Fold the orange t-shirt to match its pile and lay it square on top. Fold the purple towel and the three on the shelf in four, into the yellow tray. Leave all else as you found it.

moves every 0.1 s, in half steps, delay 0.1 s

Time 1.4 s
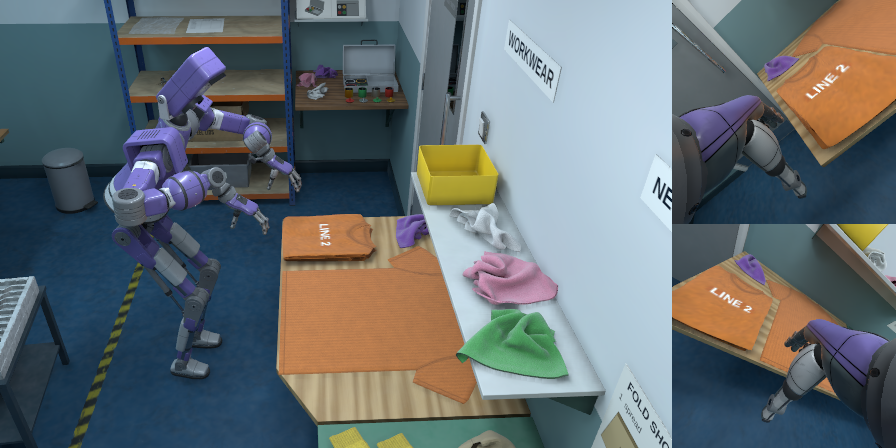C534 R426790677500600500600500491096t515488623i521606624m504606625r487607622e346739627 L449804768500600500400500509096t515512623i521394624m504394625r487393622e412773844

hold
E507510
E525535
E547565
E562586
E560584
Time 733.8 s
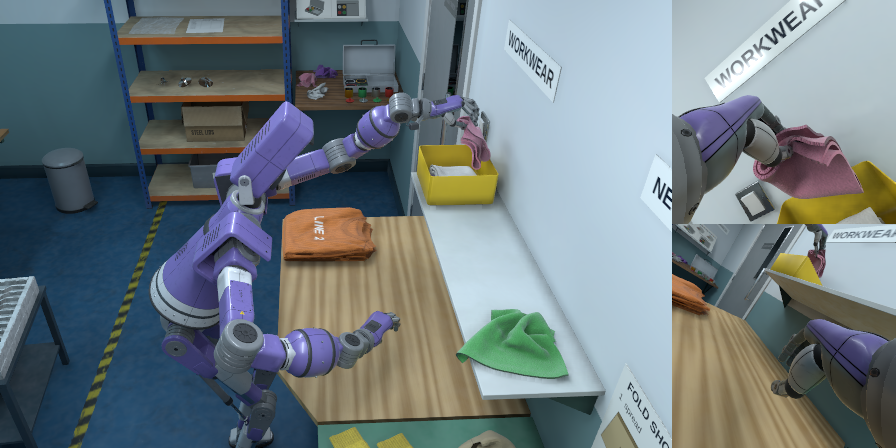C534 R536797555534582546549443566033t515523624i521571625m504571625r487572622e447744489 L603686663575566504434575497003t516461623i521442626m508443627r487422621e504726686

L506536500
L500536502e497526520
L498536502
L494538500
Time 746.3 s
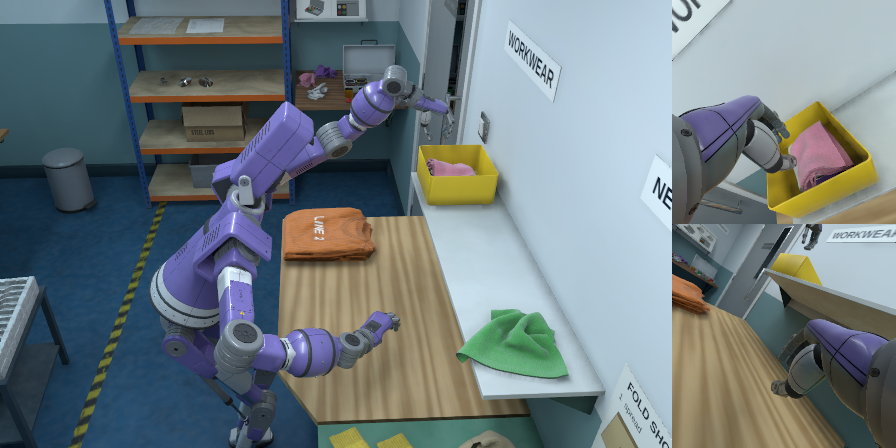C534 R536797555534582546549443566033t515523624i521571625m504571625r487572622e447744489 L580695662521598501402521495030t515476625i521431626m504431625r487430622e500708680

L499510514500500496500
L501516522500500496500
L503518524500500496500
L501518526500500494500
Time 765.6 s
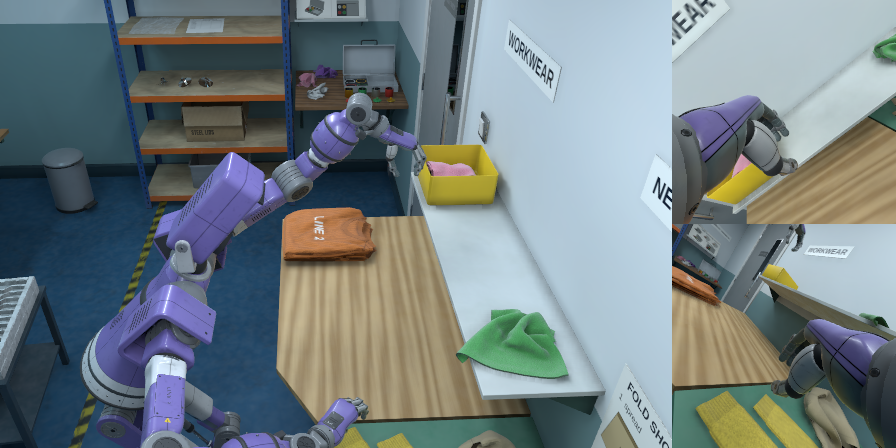C534 R510797480534582546549443566033t515523624i521571625m504571625r487572622e421744414 L550698612518598499402518508039t515481624i521426626m504426626r488425622e470711619

R513488523500510500500e504502500
R516482531500514500500e510504501
R522478537500516500500e516504501
R524476541500518500500e532474506 Le500500500
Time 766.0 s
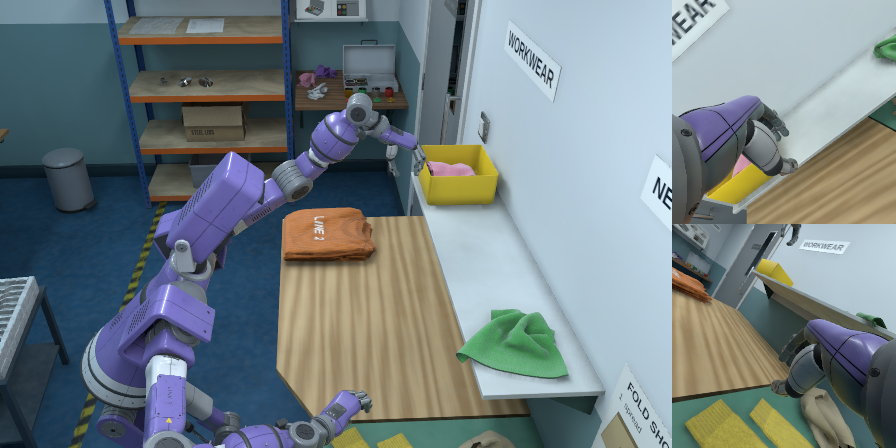C534 R512795484537582544553443563032t515523624i521571625m504570625r487571622e422745414 L550698612518598499402518508039t515481624i521426626m504426626r488425622e470711619

R526472545500520498500e538476504
R531466550500526500500e542476510
R537456558498532500500
R535454554496536502500
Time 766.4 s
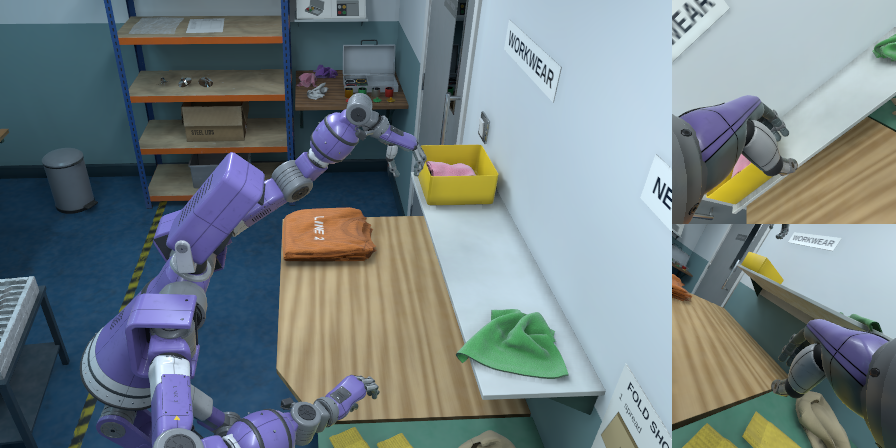C534 R518789493543581540560441554032t515523624i521571625m504570625r487571622e427744415 L550698612518598499402518508039t515481624i521426626m504426626r488425622e470711619

R532458546498532502500
R532456532500530500500
R533450524500530498500
R533446516500532500500
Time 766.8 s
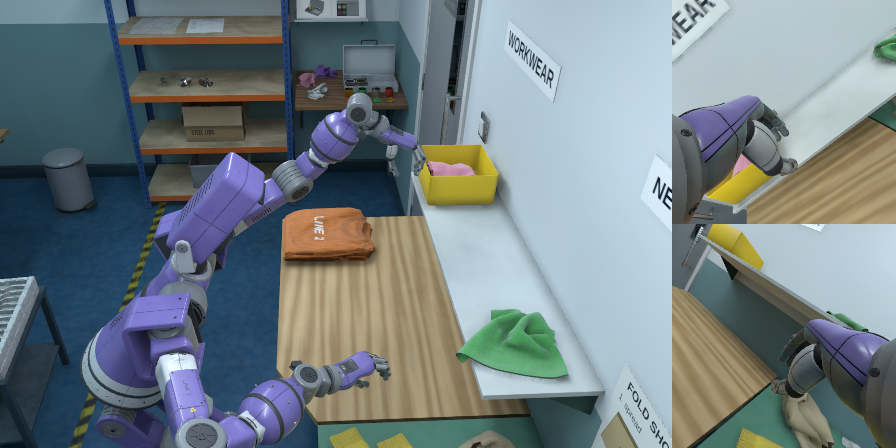C534 R525780501550582528572443539032t515523624i521571625m504570625r487571622e438741419 L550698612518598499402518508039t515481624i521426626m504426626r488425622e470711619

R536444510498532502500
R536442506498532504500
R536436506500534504500e552458531
R534434504500534506500
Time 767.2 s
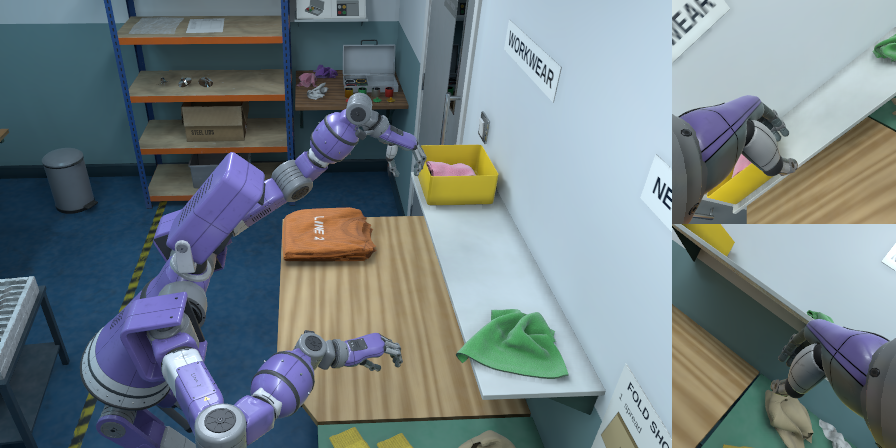C534 R533769503553583515581445522032t515523624i521571625m504570625r487571622e448736423 L550698612518598499402518508039t515481624i521426626m504426626r488425622e470711619

R534430504498534506500
R530434506498534506500
R530434506498534504500
R528438504498534506500
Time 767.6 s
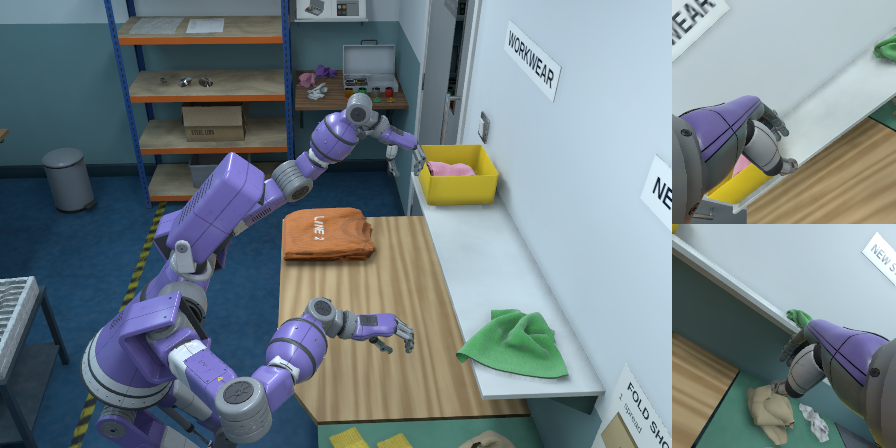C534 R539755503552586502586448502032t515523624i521571625m504570625r487571622e459727432 L550698612518598499402518508039t515481624i521426626m504426626r488425622e470711619

R526442501500532506500
R522448497502530508500e527456548
R523450489503528512500
R521452481503526512500
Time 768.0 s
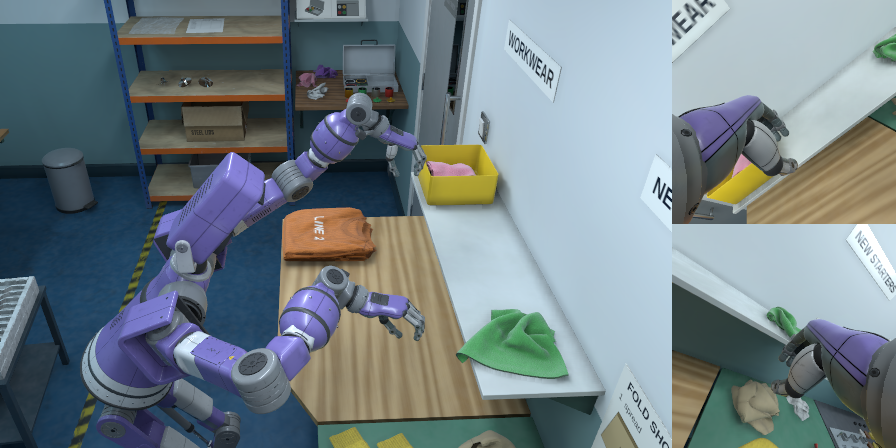C534 R544745503547588492587453484032t515523624i521571625m504570625r487571622e466718442 L551698612518598499402518508039t515481624i521426626m504426626r488425622e470711619

R519456475505524512500
R518460469505524512500
R516462467503522510500
R514466467503520510500
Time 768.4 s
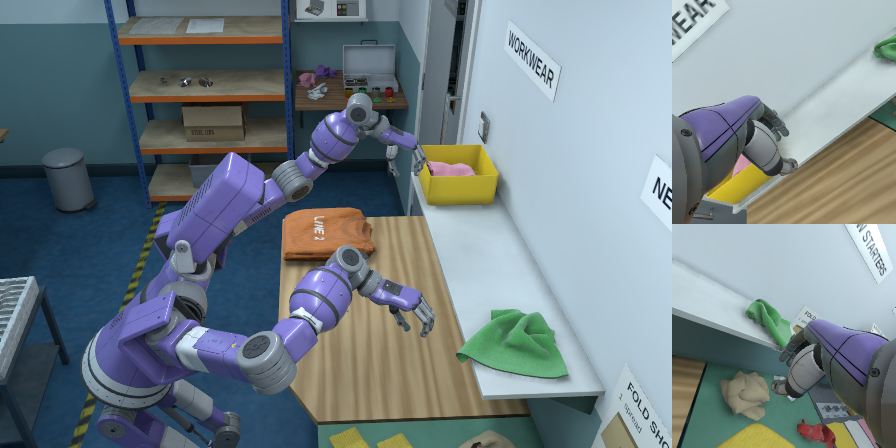C534 R548734497535593488586463465032t515523624i521571625m504570625r487571622e469713448 L550698612518598499402518508039t515481624i521426626m504426626r488425622e470711619

R514470469503518510500
R512474469502518508500
R510476470502516506500e499482514
R509480474502514506500
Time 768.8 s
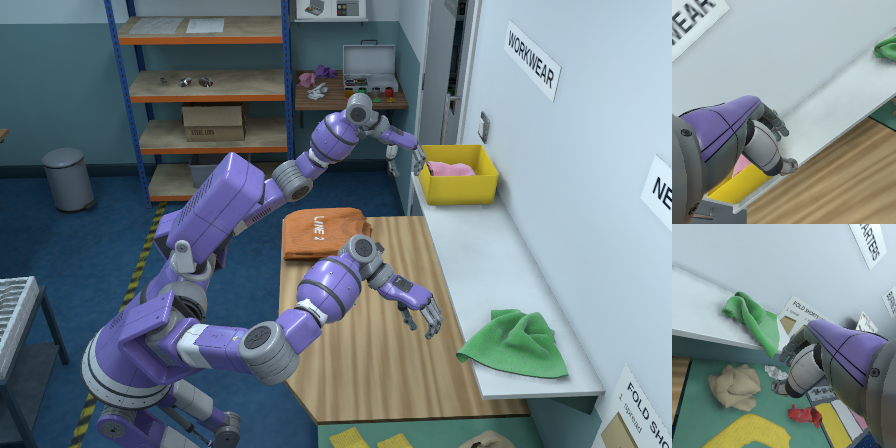C534 R550729491528595486583469454032t515523624i521571625m504570625r487571622e470710451 L550698612518598499402518508039t515481624i521426626m504426626r488425622e470711619

R507482478502510506500
R505492488500506504500
R500496494500502500500
R500500498
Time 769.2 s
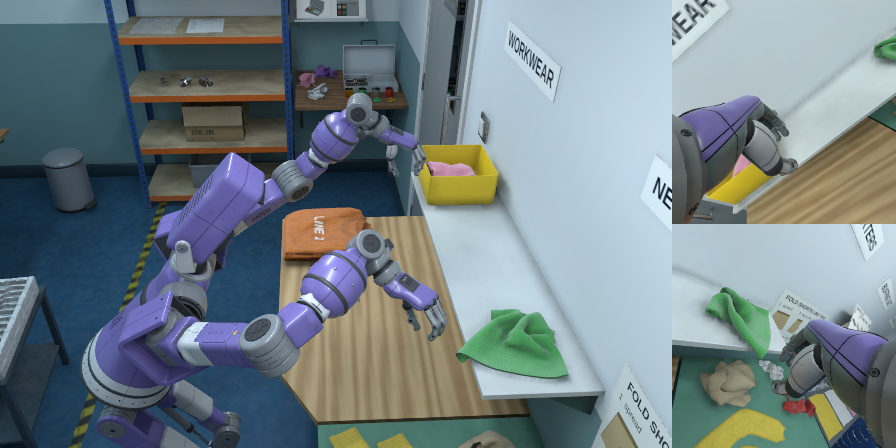C534 R551726486523596485581473447032t515523624i521571625m504570625r487571622e470707454 L550698612518598499402518508039t515481624i521426626m504426626r488425622e470711619

hold
R500500500 L500498500
R500490502e508508500 L498488500e500492496
R498472502500500498500e514512503 L496472500500500498500e498478492
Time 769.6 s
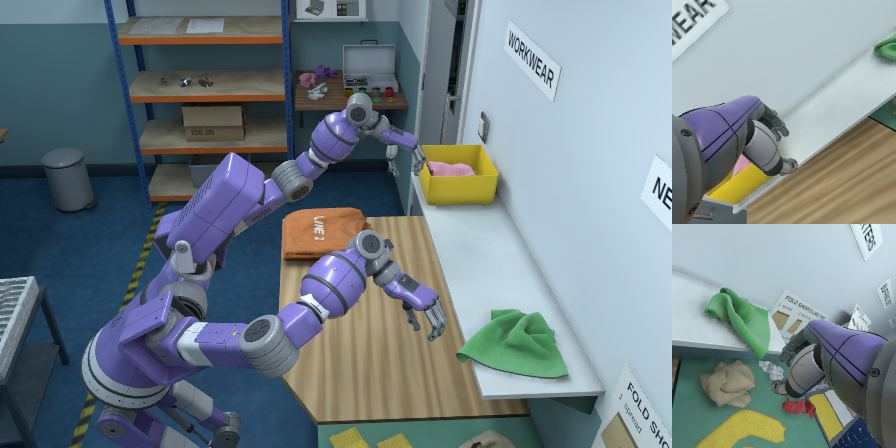C534 R551726486523596485581472448032t515523624i521571625m504570625r487571622e469707453 L550698612518598499402518508039t515481624i521426626m504426626r488425622e470710619

R496454500e516508507 L496454500e495460486
R496446498e513498511 L496446500e491444479
R496436500500500498500e507480514 L494434500500500498500e487432479
R498446500e503476514 L496444500e487438481
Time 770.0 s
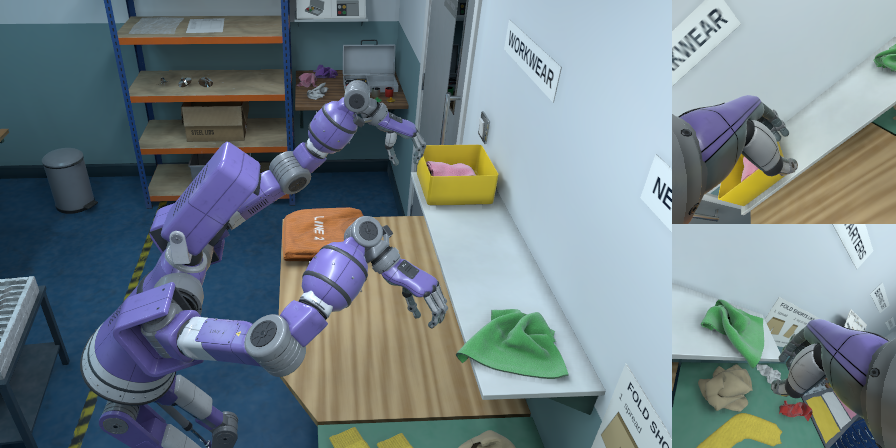C534 R550715486524596485580472447032t515523624i521571625m504570625r487571622e472708455 L549687611519598498402519508039t515481624i521426626m504426626r488425622e469702615

R498448500e499472516 L498448500e483438483
R498450500e495470516 L498448500500500498500e479434483
R498454500500500498500e493472516 L498454500e477436481
R498456500e491472518 L498454500e471426474
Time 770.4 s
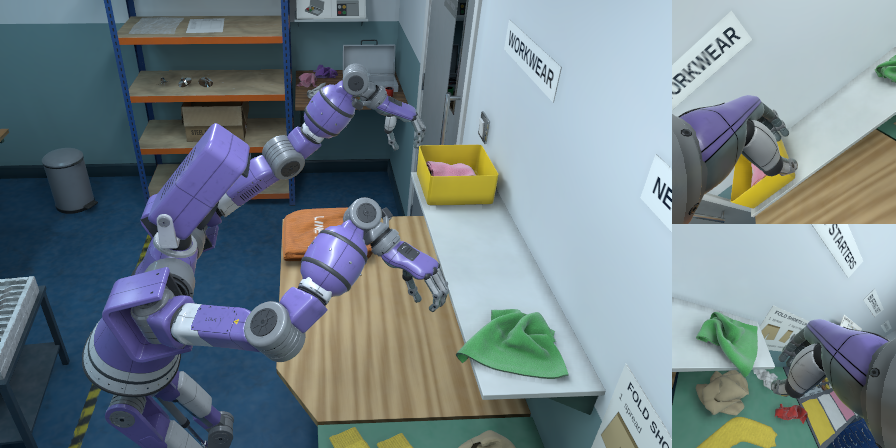C534 R550704486525596485580471448032t515523624i521571625m504570625r487571622e472702458 L549676612520598498402520508039t515481624i521426626m504426626r488425622e465688612

R500458500e489470521 L496450500e460410466
R502464500e489474527 L476424499502500494500e451408473
R504476500498500502500e488482531 L456400498503500488500e449424489
R506490502498500502500e486490535 L454406500501500486500e450438495
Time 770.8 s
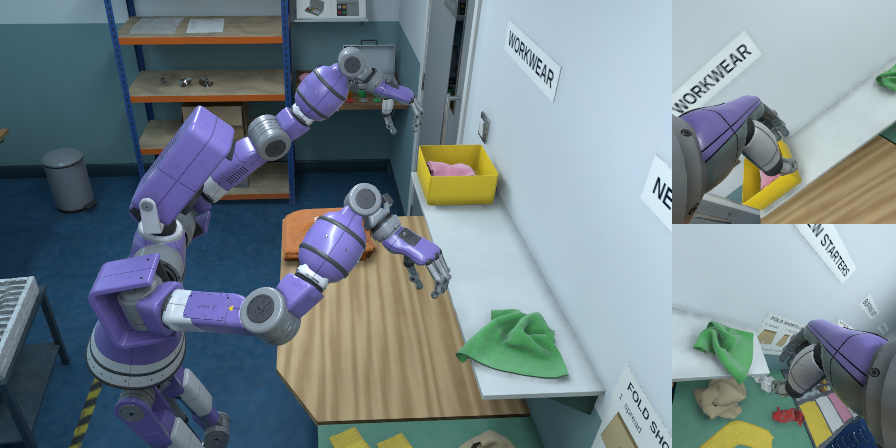C534 R550695486525596486580471447032t515523624i521571625m504570625r487571622e470696462 L545662611523597499403523508039t515481624i521426626m504426626r488425622e457670606

R508510502500500504500e494508532 L474450501e470464496
R508514500e501514518 L496490500500500498500e490490497
Le506506500
hold
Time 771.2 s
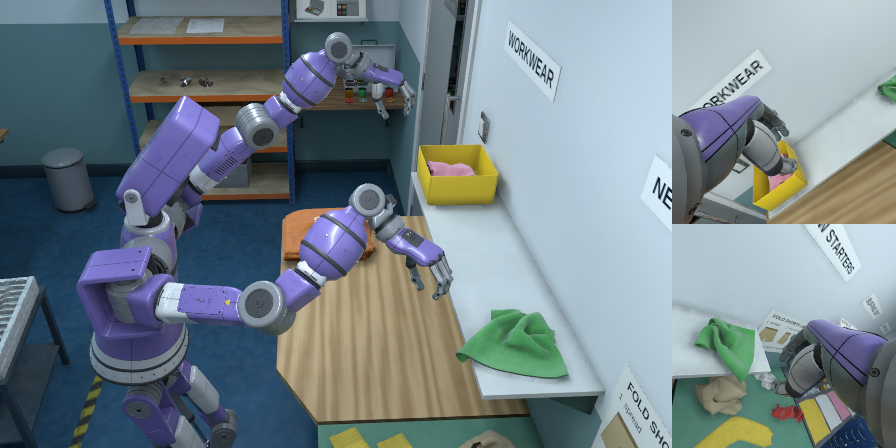C534 R551697486522596485581473447032t515523624i521571625m504570625r487571622e469697468 L541655611527596499404527508039t515481624i521426626m504426626r488425622e451662605

R496490500 L492488500
hold
B503497503
B510492510
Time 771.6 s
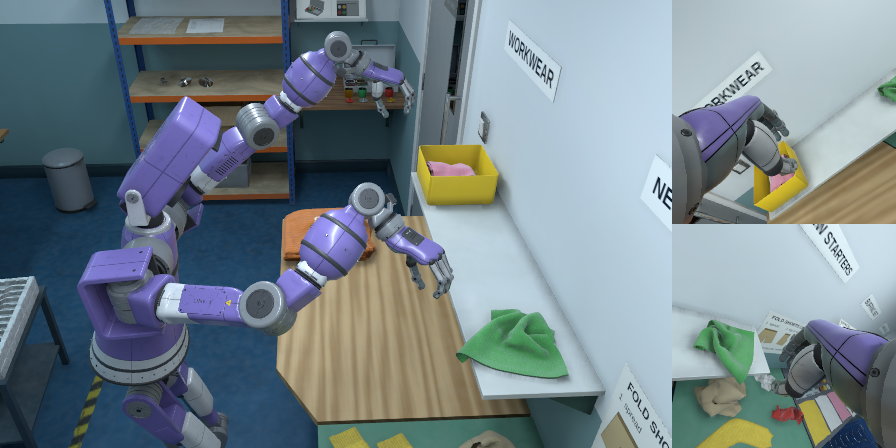C534 R551696486523596485581472447032t515523624i521571625m504570625r487571622e469697468 L540653611528596499404528508039t515481624i521426626m504426626r488425622e451662605

B519485518
B526478525
B532473531
R502500496 B538470537
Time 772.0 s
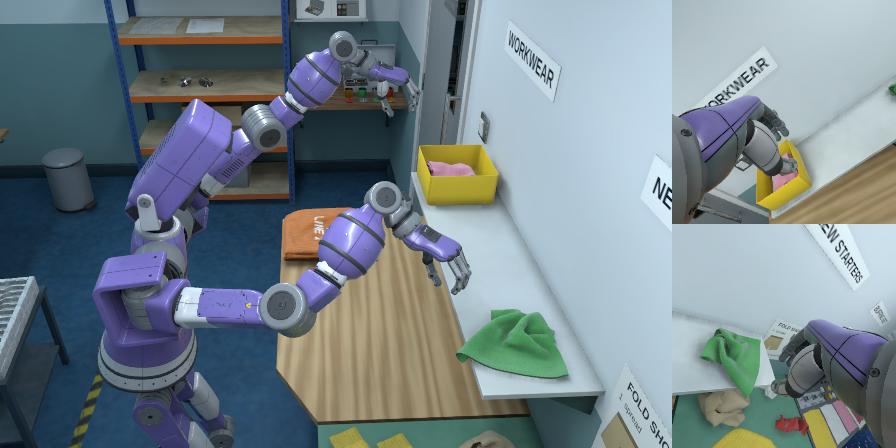C534 R562696489524596486583472452032t515523624i521571625m504570625r487571622e479697467 L545653613528596501404528503039t515481624i521426626m504426626r488425622e454662603

B542467540
B543466541
B543466542
B542467541
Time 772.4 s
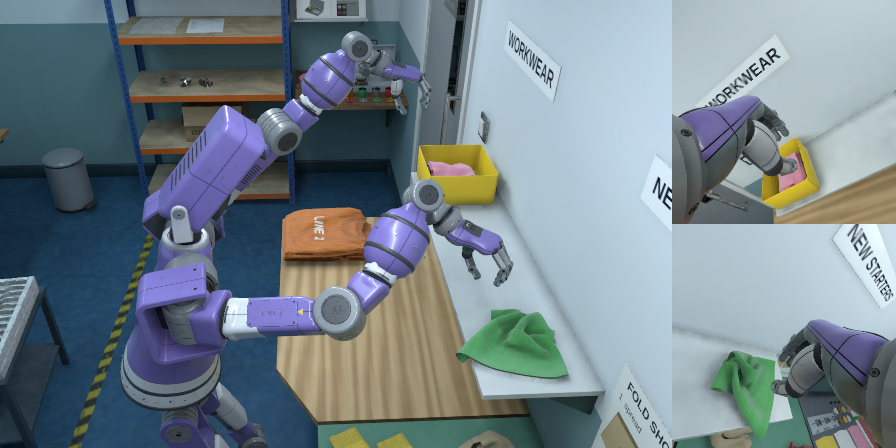C534 R585696497525596489588472462032t515523624i521571625m504570625r487571622e504697465 L554653618527596504404528492039t515481624i521426626m504426626r488425622e465662597

B537470536
B533473532
B527478527
B520484519
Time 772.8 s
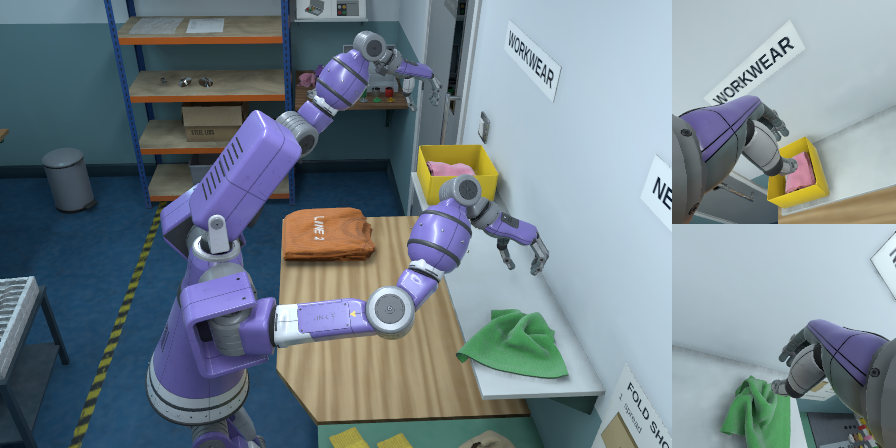C534 R605696506526596492592473471032t515523624i521571625m504570625r487571622e528697466 L561653623527596507406528482039t515481624i521426626m504426626r488425622e475662593

B511491511
hold
hold
hold
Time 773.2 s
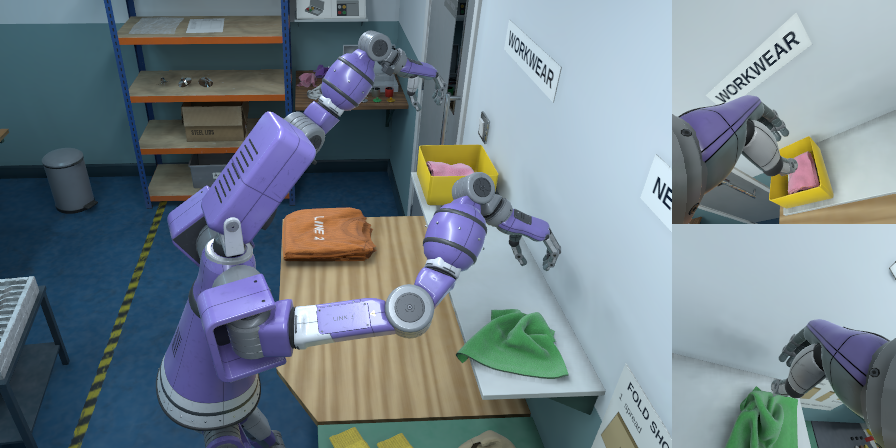C534 R610696509526596493593473474032t515523624i521571625m504570625r487571622e537697467 L563653625526596507406527479039t515481624i521426626m504426626r488425622e478662592

hold
hold
hold
hold
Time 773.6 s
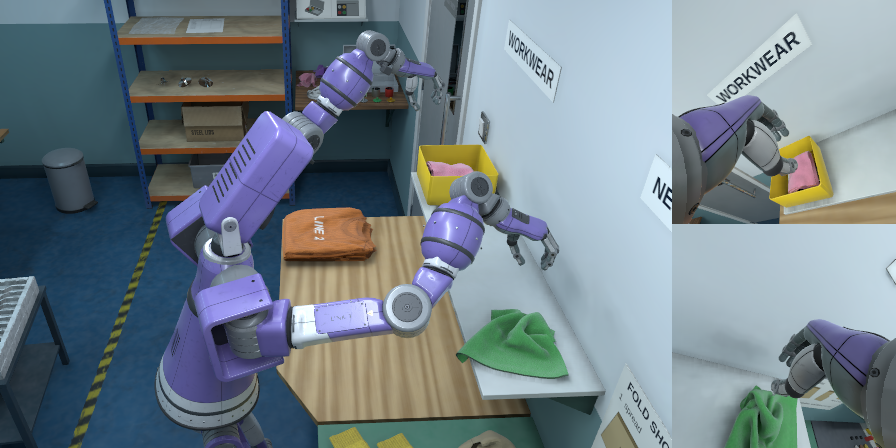C534 R610696509526596493593473474032t515523624i521571625m504570625r487571622e536697467 L563653625526596507406527479039t515481624i521426626m504426626r488425622e478662592

hold
hold
hold
R504504491501502503500t500498500i500502500m500502500r500502500
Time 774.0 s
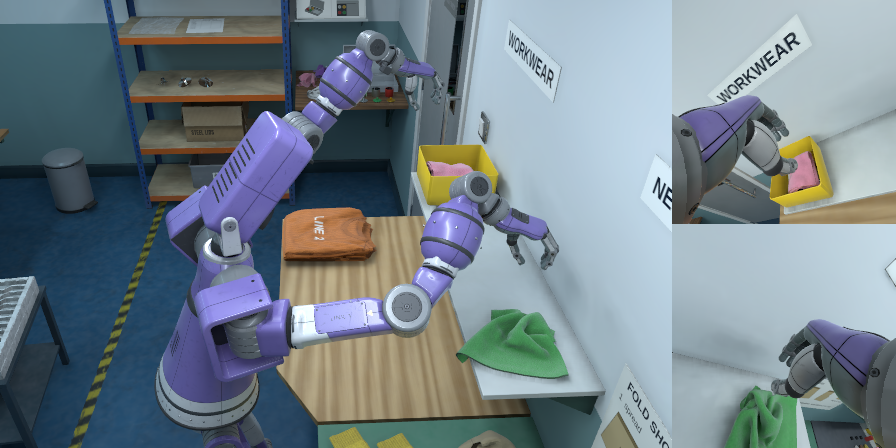C534 R609696509527596493593472474032t515523624i521571625m504570625r487571622e536697467 L562653625527596507406528479039t515481624i521426626m504426626r488425622e478662592

R505504481502504505500t500492500i500507500m500508500r500508500
R509506471502508505500t500491500i500508500m500509500r500509500
R510508467502508505500
R514514463504510508500
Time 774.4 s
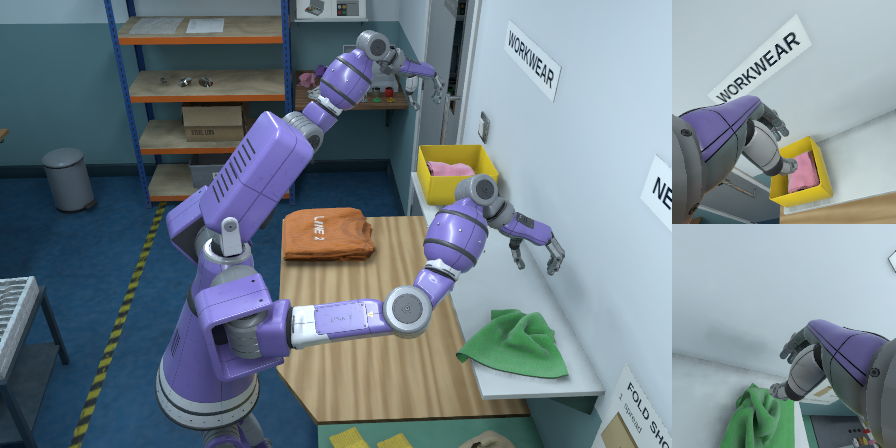C534 R611697505524597493592475470047t515516624i521578625m504578625r487578622e536697466 L562653625527596507406528479039t515481624i521426626m504426626r488425622e478662592

R515516461505510510500
R514520456505512510500
R512520456505514510500
R516524452505514510500
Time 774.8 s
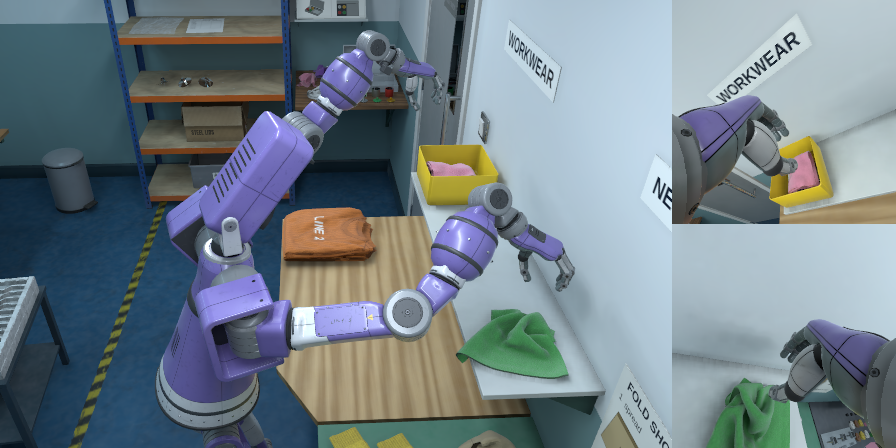C534 R613701496516599495591483462050t515514624i521579625m504579625r487580622e536697464 L562653625527596507406528479039t515481624i521426626m504426626r488425622e478662592

R515528454504514512500
R515532454504514512500
R516532457506514513500
R516534457506516513500
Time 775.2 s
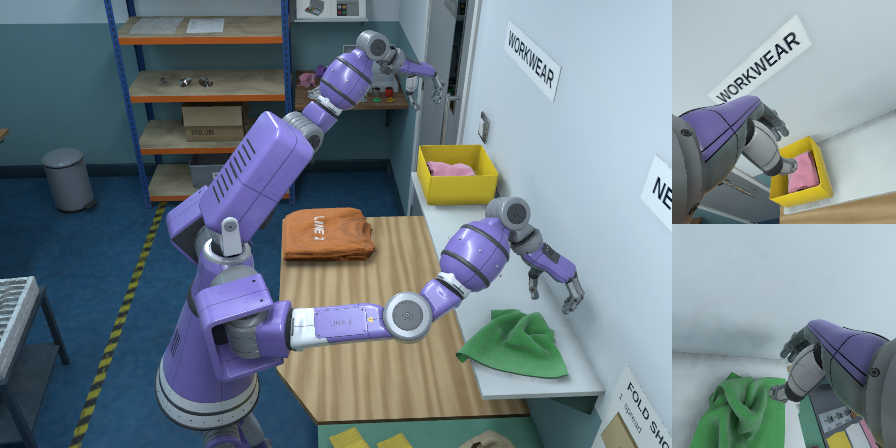C534 R616707487507600497588492453050t515514624i521579625m504579625r487580622e536697463 L562653625527596507406528479039t515481624i521426626m504426626r488425622e478662592

R513534460506516513500
R512536462505514510500
R513538464507512509500
R512540468507512509500
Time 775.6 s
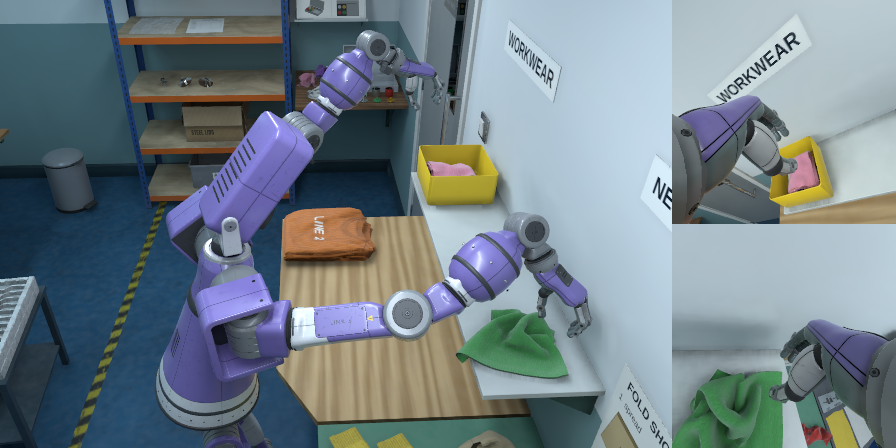C534 R619714479498600501583502444050t515514624i521579625m504579625r487580622e536697464 L562653625527596507406528479039t515481624i521426626m504426626r488425622e478662592

R511540472507510509500
R509540476505510508500
R508538478505510508500
R507534481506508507500
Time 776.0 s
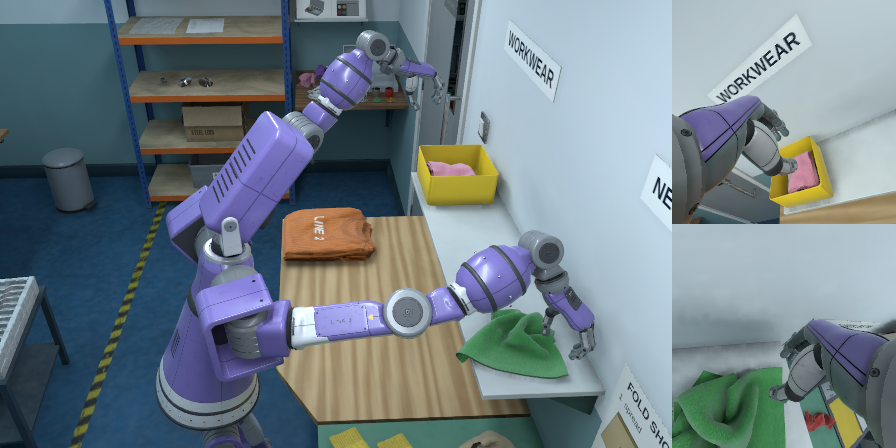C534 R620723473491599507577511438050t515514624i521579625m504579625r487580622e536697465 L562653625527596507406528479039t515481624i521426626m504426626r488425622e478662592

R506532483504508506500
R505528487502506505500
R504522491503504503500e493472536
Re495480526
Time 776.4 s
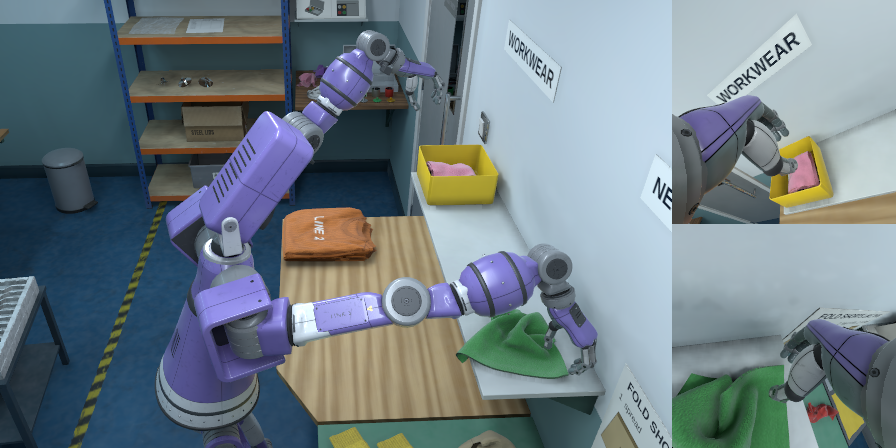C534 R621729470487599511574517434050t515514624i521579625m504579625r487580622e536694470 L562653625527596507406528479039t515481624i521426626m504426626r488425622e478662592

R501504498500502500500
hold
hold
hold
hold
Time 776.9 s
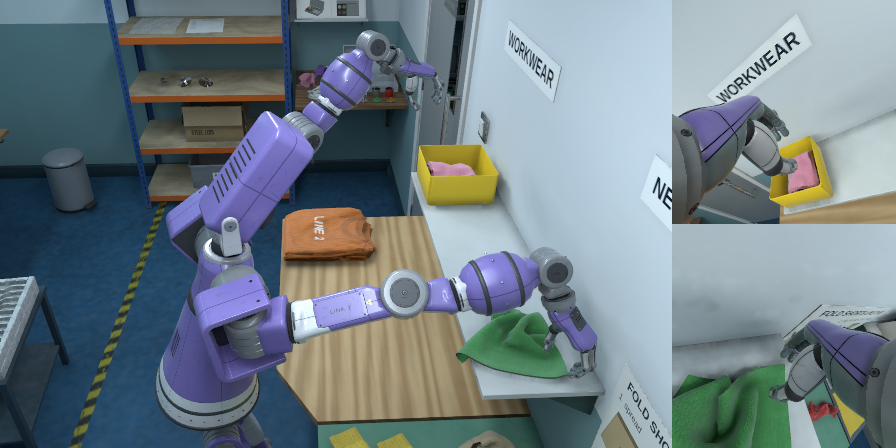C534 R621730470487598512573517434050t515514624i521579625m504579625r487580622e535692473 L562653625527596507406528479039t515481624i521426626m504426626r488425622e478662592

R501502498e503510491
R501506496e505518481
Re504514484
hold
hold
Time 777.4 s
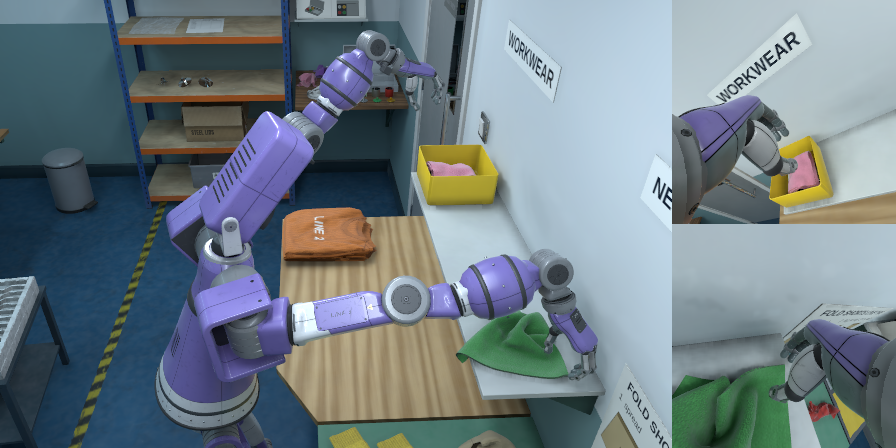C534 R622731469487599511573517434050t515514624i521579625m504579625r487580622e536694471 L562653625527596507406528479039t515481624i521426626m504426626r488425622e478662592

R499500502
hold
hold
R502504501499500497500t500498500i500503500m500502500r500502500
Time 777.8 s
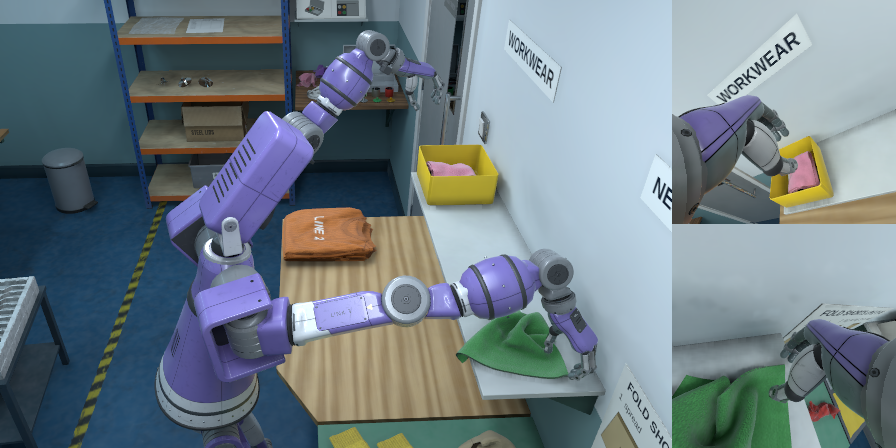C534 R622731469487598512573517434050t515514624i521579625m504579625r487580622e536694471 L562653625527596507406528479039t515481624i521426626m504426626r488425622e478662592

R499506502498500495500t500493500i500507500m500507500r500507500
R498510499494500493500i500507500
R497510501494498493500
R497510503495498496500
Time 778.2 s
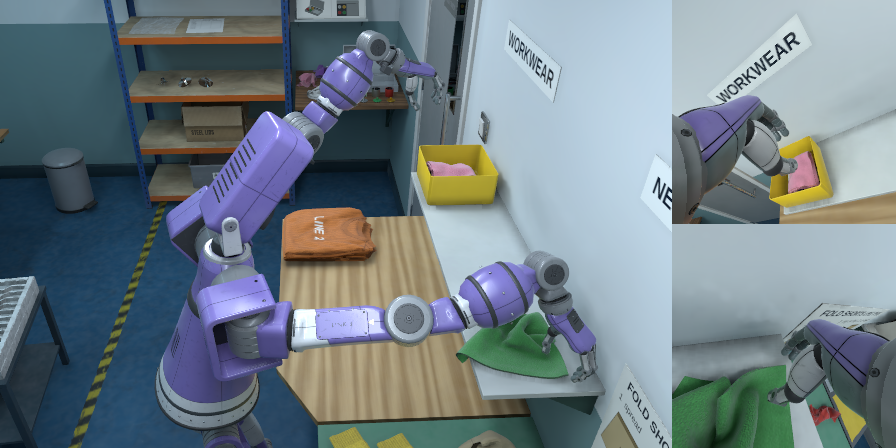C534 R622732469491599508574512433062t515508624i521586625m504586625r487586622e537701464 L562653625527596507406528479039t515481624i521426626m504426626r488425622e478662592

R497508503495500496500
hold
hold
hold
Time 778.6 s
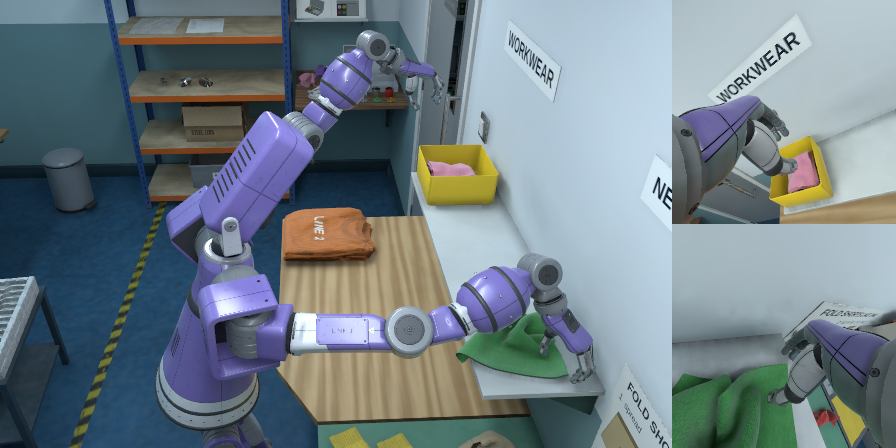C534 R621734469493600506574509433063t515508624i521586625m504586625r487587622e537705461 L562653625527596507406528479039t515481624i521426626m504426626r488425622e478662592

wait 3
R502504501
R502510501
R500514500
R500516500
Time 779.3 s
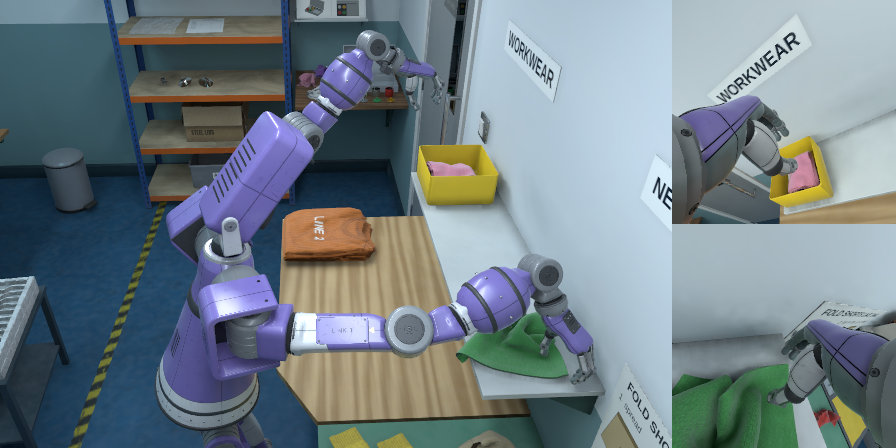C534 R622734470493600506574509433064t515508624i521586625m504586625r487587622e537705461 L562653625527596507406528479039t515481624i521426626m504426626r488425622e478662592

R500516500
R500514500
hold
hold
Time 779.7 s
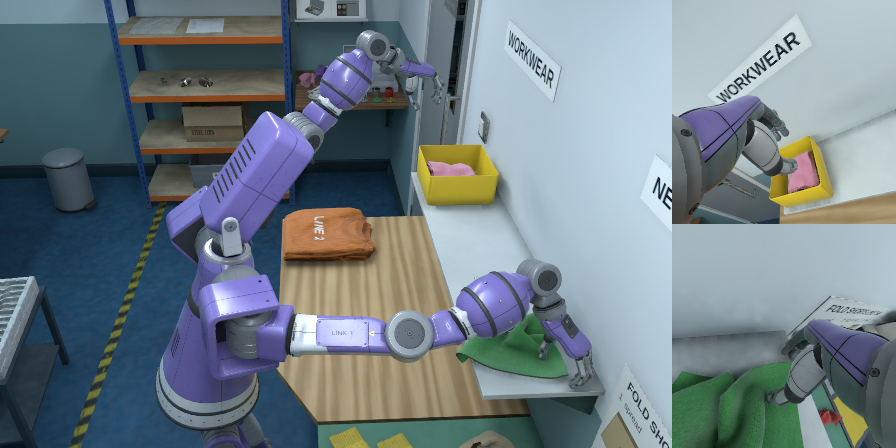C534 R622737470493600506574509433064t515508624i521586625m504586625r487587622e537707460 L562653625527596507406528479039t515481624i521426626m504426626r488425622e478662592

hold
R498500499t500507500i500494500m500495500r500494500
R497500501t500512500i500488500m500489500r500489500
R497502503t500513500i500488500m500488500r500488500
R497502503t500501500i500499500m500500501r500495500
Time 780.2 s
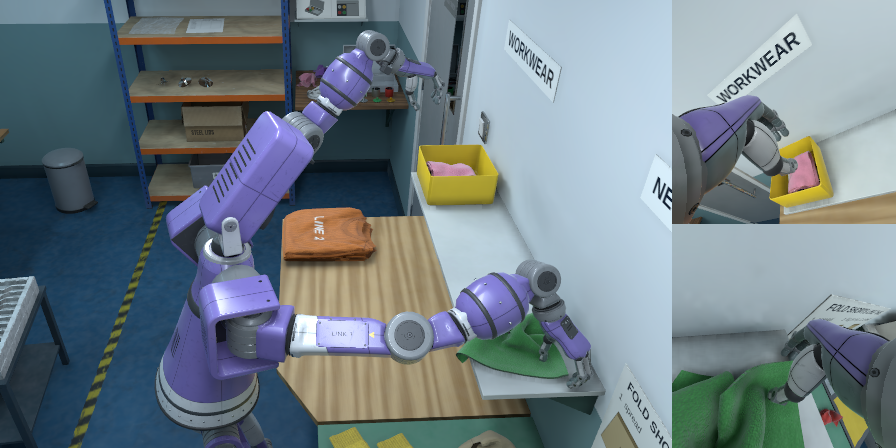C534 R621738470493600506574509433052t515514625i521580625m504581625r487581622e537708460 L562653625527596507406528479039t515481624i521426626m504426626r488425622e478662592

R497502503t501510498i500495499m500498499r500495500
R497502503t500500499i500498500m500497500r500498500
R496502505t500503500i500496500m500495500r500497500
Ri500498501m500496501r500499500
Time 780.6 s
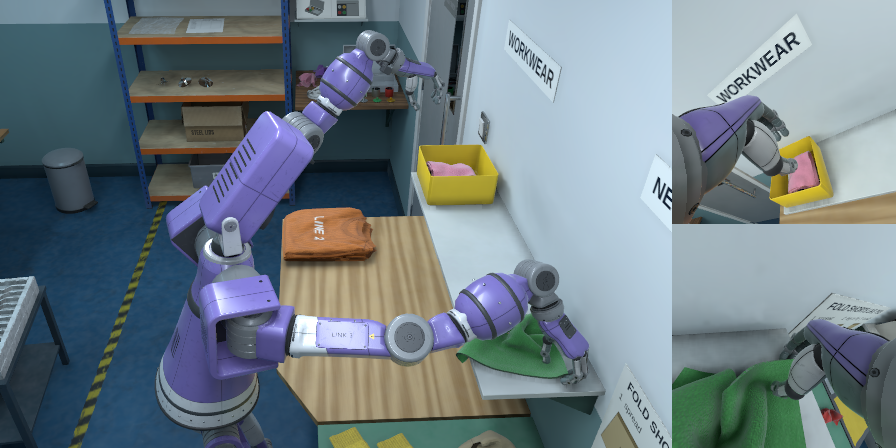C534 R621738470493600506574509433036t515523623i521573625m504575625r487573622e537709459 L562653625527596507406528479039t515481624i521426626m504426626r488425622e478662592

R497500503t501513498i500493499m500498499
R495502502t500500501i500499500m500499500
Rt500498501
Rt499494501
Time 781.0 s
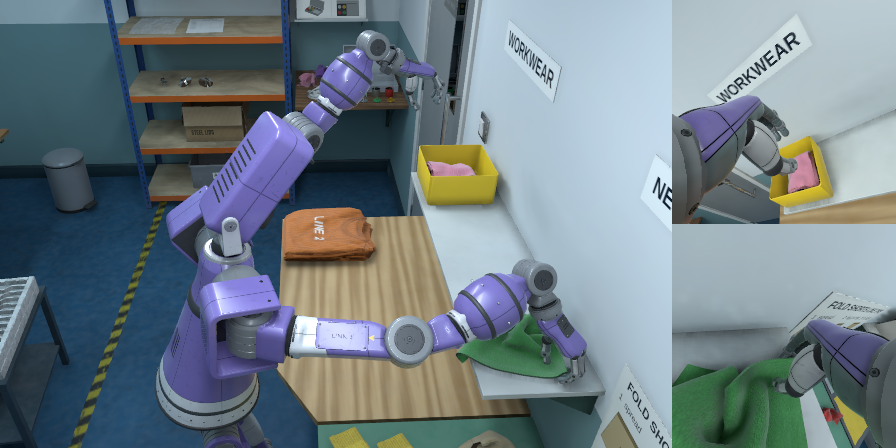C534 R620738471493600506574509433027t516528623i521568625m504572625r487572622e537710458 L562653625527596507406528479039t515481624i521426626m504426626r488425622e478662592

hold
Ri500501500
Rt500504500i500498500m500497500r500497500
Rt500505500i500496500m500495500r500495500
Rt500505500m500495500r500495500
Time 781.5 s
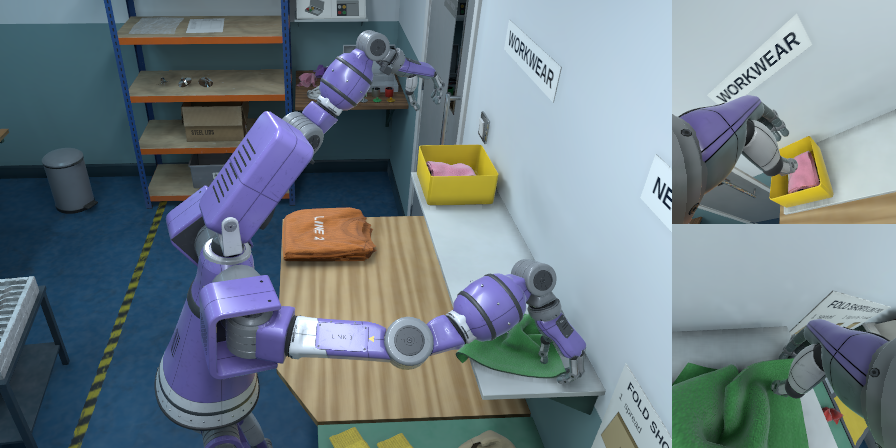C534 R620738471493600506574509433031t515524624i521570625m504570625r487570622e537710458 L562653625527596507406528479039t515481624i521426626m504426626r488425622e478662592

Rt500505500i500496500m500495500r500495500
Rt500504500i500496500m500495500r500495500
Rt500504500i500496500m500495500r500495500
Rt500504500i500495500m500495500r500495500
